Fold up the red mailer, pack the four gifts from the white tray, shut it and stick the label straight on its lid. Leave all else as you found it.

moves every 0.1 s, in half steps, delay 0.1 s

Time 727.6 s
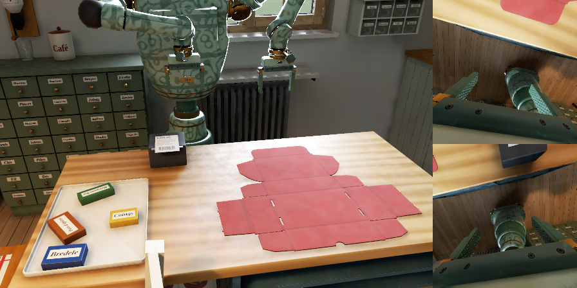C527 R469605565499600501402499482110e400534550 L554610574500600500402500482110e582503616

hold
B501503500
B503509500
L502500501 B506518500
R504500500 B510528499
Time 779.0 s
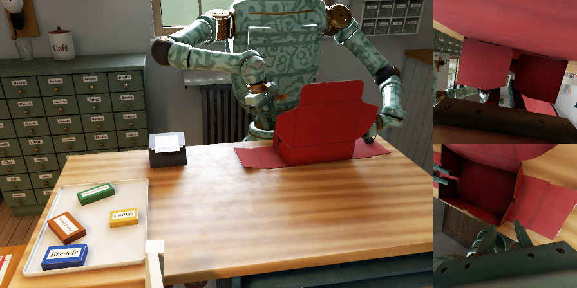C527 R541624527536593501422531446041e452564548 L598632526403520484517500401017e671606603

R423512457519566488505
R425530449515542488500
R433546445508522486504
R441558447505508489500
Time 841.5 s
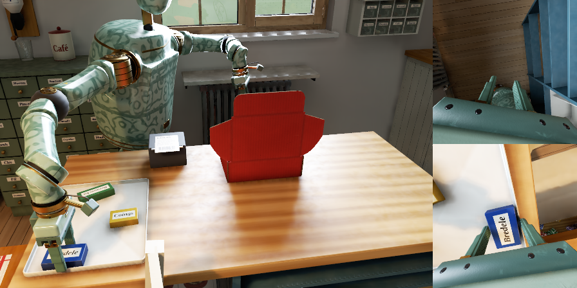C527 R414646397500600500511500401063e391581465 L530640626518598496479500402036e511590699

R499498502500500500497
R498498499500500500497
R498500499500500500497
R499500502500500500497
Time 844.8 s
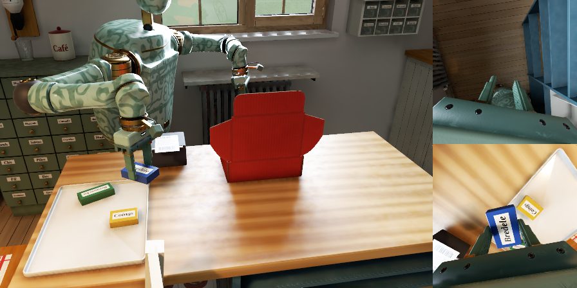C527 R450624452500600498452498413054e379576469 L530640626518598496479500402036e511590699

R565496601503542499500
R566498599503546499500
R569498597504550498500
R573500587504550498500
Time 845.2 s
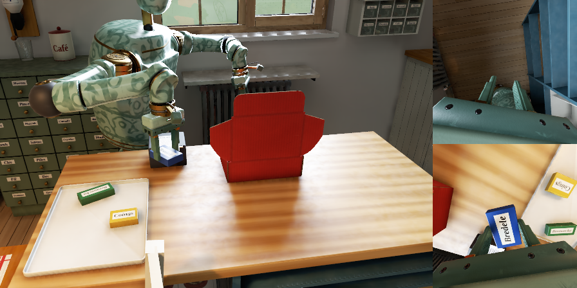C527 R464623474499600498427498432054e393576464 L530640626518598496479500402036e511590699

R578500576503546499500e609514487
R588502559503538499500
R597500541501532498500
R605502527501526498500
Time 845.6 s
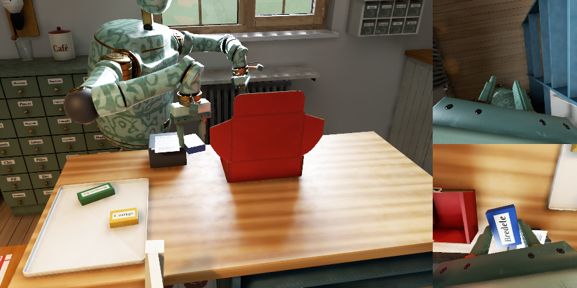C527 R482623490499600499408499461054e417580461 L530640626518598496479500402036e510590699

R613502515501520498500
R615500508501518498500
R611502507501518498500
R590502506501514498500
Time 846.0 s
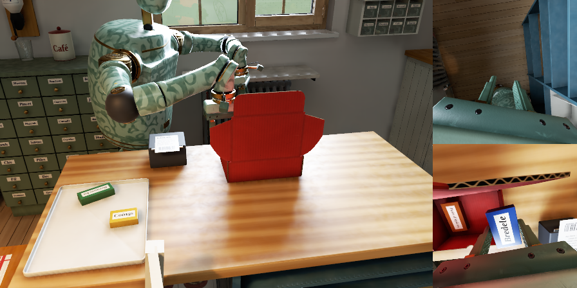C527 R506623494499600500403499478054e441581466 L530640626518598496479500402036e511590699

R562500503501508498500
R531500500499504497500
R509500501
hold
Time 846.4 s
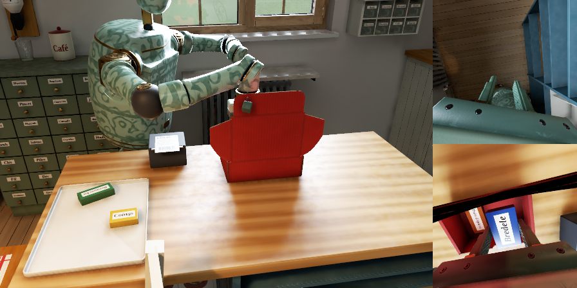C527 R521624495499600500401499485054e454581472 L530640626518598496479500402036e510590699

hold
hold
hold
R498536499
R498574499
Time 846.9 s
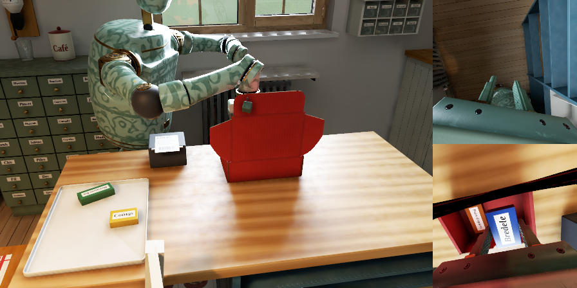C527 R521624496500600500401500485054e453581472 L530640626518598496479500402036e510590699

R500584500
R500578500
R499556502
R497532501500500500512
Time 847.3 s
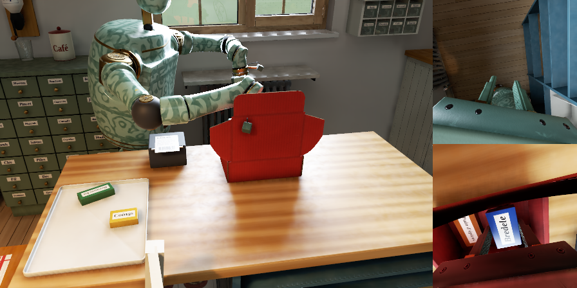C527 R521641495499600500401499485054e452590472 L530640626518598496479500402036e510590699

R498512499
R500502500
hold
hold
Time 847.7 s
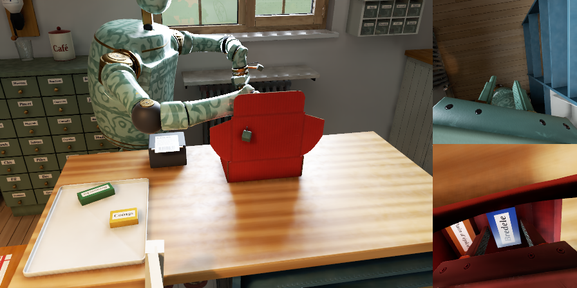C527 R521646495499600500401499485066e452592473 L530640626518598496479500402036e510590699

hold
R499472502
R497442501
R493416500
R481406500
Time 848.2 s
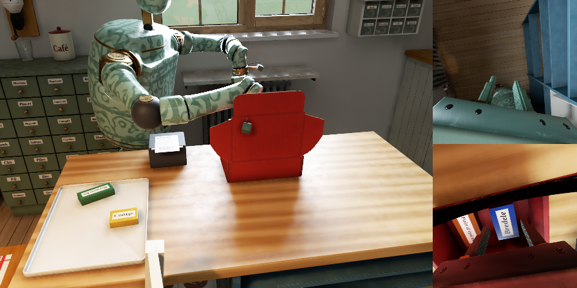C527 R521635496500600500401500485066e452587472 L530640626518598496479500402036e510590699

R448426496500506500500
R412460495500510500500e429480466
R389484493500512500500
R380494492501514503500
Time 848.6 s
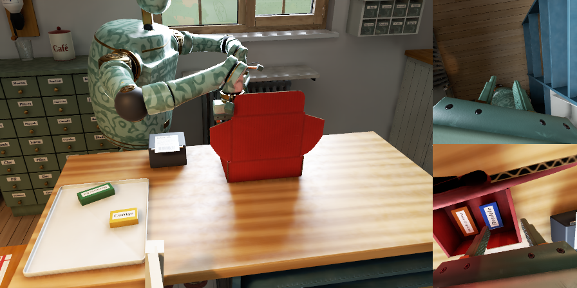C527 R507624495501600500400501490066e444581467 L530640626518598496479500402036e510590699

R379498491501516503500
R377500485501518503500
R378502477502524501500
R383504468502532501500
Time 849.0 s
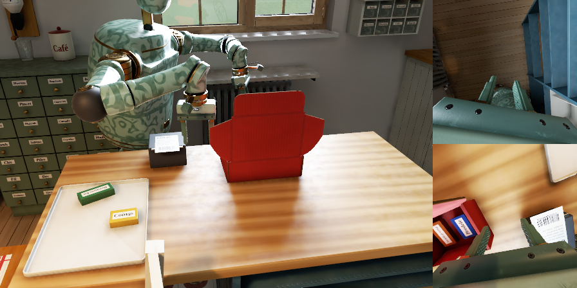C527 R481623492500600500400500503066e419579461 L530640626518598496479500402036e510590699

R385508457501538503500
R387512451501542503500
R387512447501546503500
R390510446501546503500e377490558
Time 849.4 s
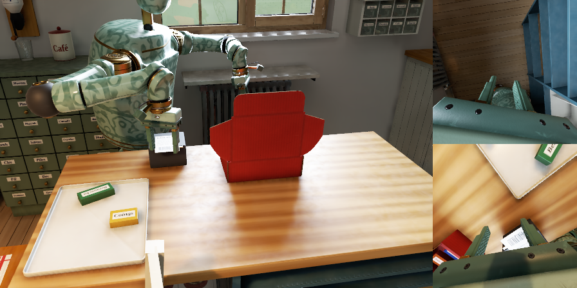C527 R456625482500600500405500533066e388577466 L530640626518598496479500402036e510590699

R390512446499548502500
R390512446500548500500
R389510443500546500500
R394510447499544502500
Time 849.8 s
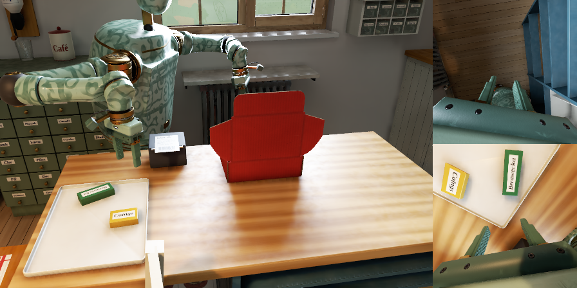C527 R432628470500600501424500564066e362574481 L530640626518598496479500402036e511590699

R414508456499536502500
R439506469499526502500e471502536
R467504485499514502500
R490500494
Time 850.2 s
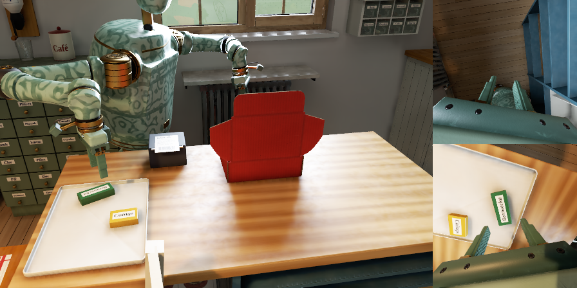C527 R415629461500600500442500581066e350574494 L530640626518598496479500402036e510590699

hold
hold
hold
hold
R494522494500502500497
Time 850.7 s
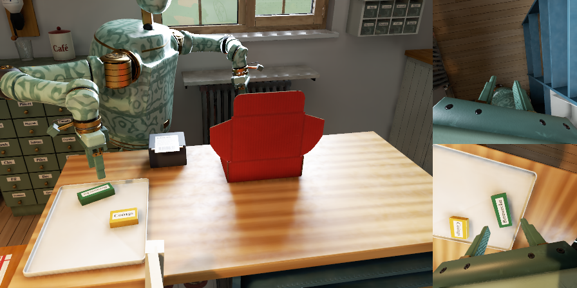C527 R415629461500600500442500581066e350574494 L530640626518598496479500402036e510590699

R488546488
R488562485500500500497e500536500
R490566489e499542502
R496554495500502500497e500530500
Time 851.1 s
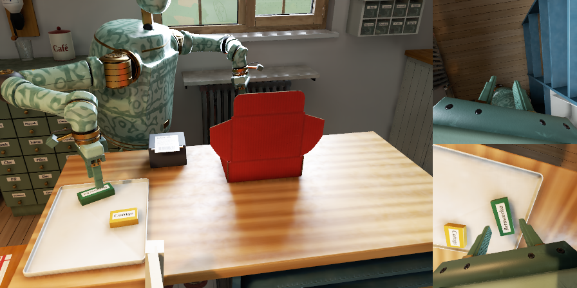C527 R413638459499600500442499582060e350578494 L530640626518598496479500402036e510590699

R498536499e500518500
R499518502500500500497
hold
R500498500
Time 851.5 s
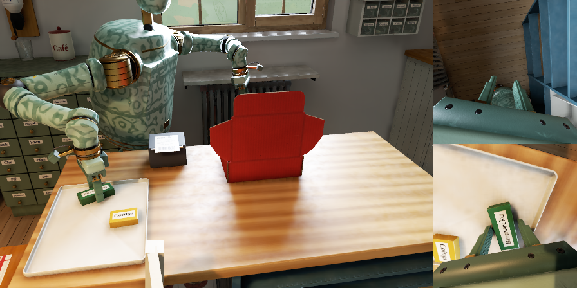C527 R412647458499600501443499582054e350583494 L530640626518598496479500402036e511590699

R498498499500500500497
hold
R500500500500500500497
hold
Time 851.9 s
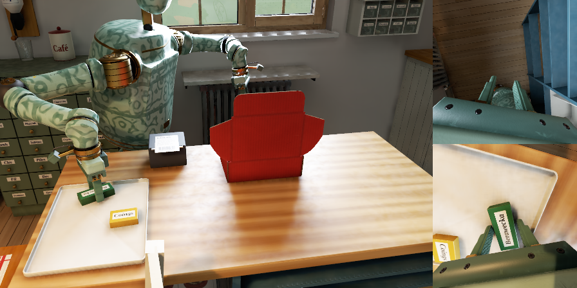C527 R412647458499600501443499582051e350583494 L530640626518598496479500402036e511590699

R499498502498500499497
hold
R500498500500500500497
R500500500
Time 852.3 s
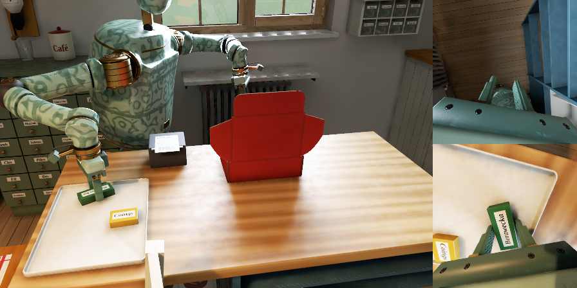C527 R412647458500600500443500582045e350583495 L530640626518598496479500402036e511590699

R500500500500500500497
hold
R498500499500500500497
hold
R499500502
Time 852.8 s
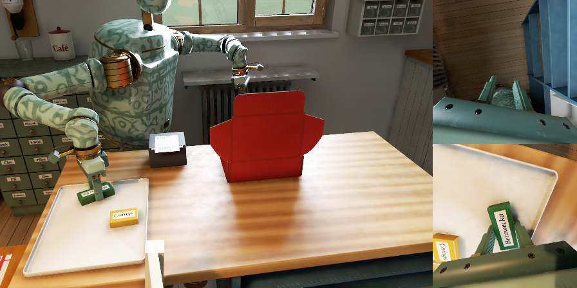C527 R412647458500600500443500582039e350583494 L530640626518598496479500402036e511590699

hold
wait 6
R498480499
R500454500e500480500
R503430502500498500500e500472500
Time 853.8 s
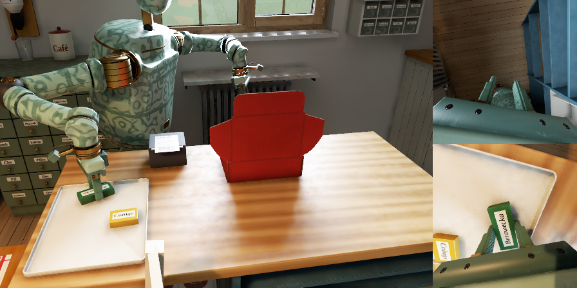C527 R412646458499600500443500582039e350582494 L530640626518598496479500402036e511590699

R512418507500494500500e503462495
R537432520500484500500e514466481
R565454535500474500500e530476462
R589474546500464500500e549486443
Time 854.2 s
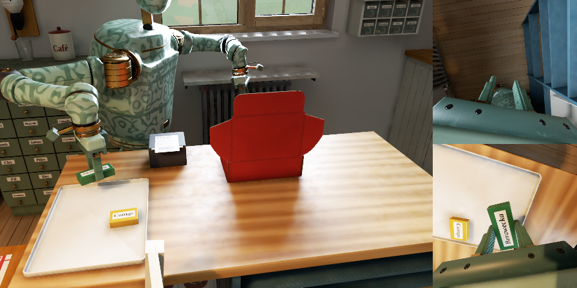C527 R416630460500600500438500578039e351575493 L530640626518598496479500402036e510590699

R603486554500456500500e569494430
R605492558500454500500e584502425
R607492559500456500500e596510425
R608490557500456500500
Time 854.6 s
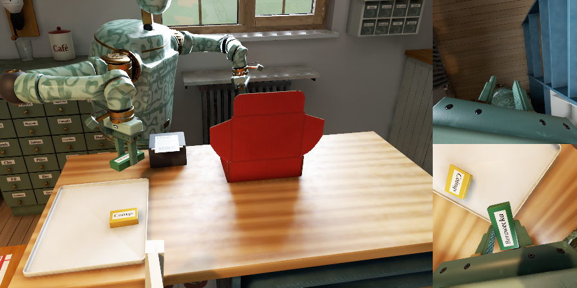C527 R437626472499600500417500556039e365573478 L530640626518598496479500402036e511590699

R610490558501454498500
R607490554501456498500
R608490553501458498500
R612494548501464498500
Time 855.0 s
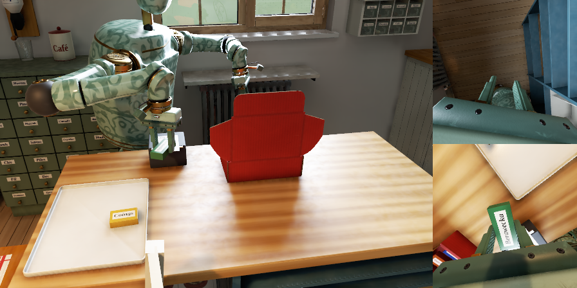C527 R465624486499600500402499520039e400578462 L530640626518598496479500402036e511590699

R612494539500470500500
R617494527500476500500e632514504
R619498520501484498500
R623498515499488497500
